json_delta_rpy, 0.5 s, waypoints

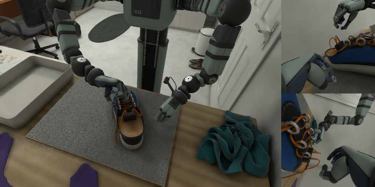R 608 59 163, 67 55 -50, -39 83 39, 9, tips 15 24 91, 15 55 92, 5 36 62, -9 33 56. L 563 176 65, 33 -47 -82, -90 11 -43, 7, tips 15 -26 91, 15 -54 92, 6 -37 62, -8 -34 55. Base. Camera 939 224 582, -68 -19 -71, -30 95 3

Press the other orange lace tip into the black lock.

{"right": {"position": {"x": -13.2, "y": -35.8, "z": -5.5}, "rotation": {"roll": 2.7, "pitch": 19.5, "yaw": -9.2}, "thumb": {"thumb_x": 0.0, "thumb_y": -0.1, "thumb_z": 0.0}, "index": {"index_x": 0.0, "index_y": -0.3, "index_z": 0.0}, "middle": {"middle_x": 0.0, "middle_y": 0.0, "middle_z": 0.6}, "ring": {"ring_x": 0.0, "ring_y": -0.2, "ring_z": -0.4}}, "left": {"position": {"x": -25.8, "y": 14.8, "z": 67.6}, "rotation": {"roll": -0.1, "pitch": 0.0, "yaw": -0.1}, "thumb": {"thumb_x": -0.1, "thumb_y": 0.1, "thumb_z": 0.0}, "index": {"index_x": 0.0, "index_y": 0.6, "index_z": 0.2}, "middle": {"middle_x": 0.0, "middle_y": 0.1, "middle_z": -0.6}, "ring": {"ring_x": 0.0, "ring_y": -0.1, "ring_z": -0.3}}}
